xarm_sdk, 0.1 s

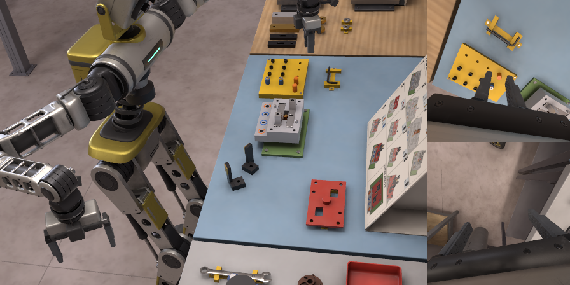R 176 -551 1028, 0 0 -100, 79 61 0, 110. L 452 374 1027, 0 1 -100, 48 -88 0, 28. Base. Camera 866 -1169 2017, -35 67 -65, 92 37 -12
right.set_servo_cartesian([176.1, -550.6, 1028.4, 179.9, 0.1, 127.7])
right.set_gripper_position(850)
left.set_servo_cartesian([452.2, 373.5, 1026.5, -179.7, -0.1, 28.9])
left.set_gripper_position(215)
base.move(0.0, 0.0, 0.0)

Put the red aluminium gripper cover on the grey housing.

right.set_servo_cartesian([175.8, -550.8, 1028.3, 179.9, 0.1, 127.7])
left.set_servo_cartesian([452.4, 373.1, 1026.8, -179.7, -0.1, 28.9])
base.move(0.0, 0.0, 5.3)
